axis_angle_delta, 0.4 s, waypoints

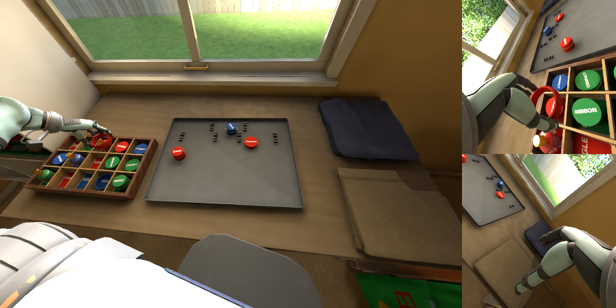R 298 -363 342, -1 0 -100, 92 39 -1, 81, tips 13 -10 103, 18 89 104, 3 90 105. L 338 620 125, 1 0 -100, -84 54 -1, 41, tips 13 -3 105, 13 -75 106, 5 -37 53. Camera 155 27 550, 51 22 -83, 32 -95 -6

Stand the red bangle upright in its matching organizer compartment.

right position: 0.0 0.0 0.0
left position: -5.4 5.4 -2.9; rotation: 0.40 0.90 0.16 0.6; gripper: 2.6; thumb: 0.0 -1.0 0.0; index: 0.0 0.9 0.1; middle: 0.0 0.0 0.0
